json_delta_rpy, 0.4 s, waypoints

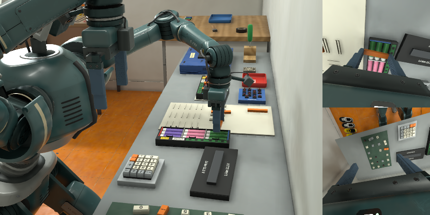R 319 -265 327, 0 0 -100, 0 100 0, 110. L 479 185 59, 1 0 -100, -7 -100 0, 67. Base. Camera 564 -907 577, -21 89 -39, 98 22 -4

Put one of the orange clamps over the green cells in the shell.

{"right": {"position": {"x": -0.3, "y": 0.2, "z": 0.0}}, "left": {"position": {"x": -5.5, "y": -7.8, "z": -6.3}, "rotation": {"roll": -0.1, "pitch": 0.4, "yaw": 4.6}, "grip": 0.52}, "base": {"forward": 0.1, "left": -0.1, "turn_left": 0.0}}
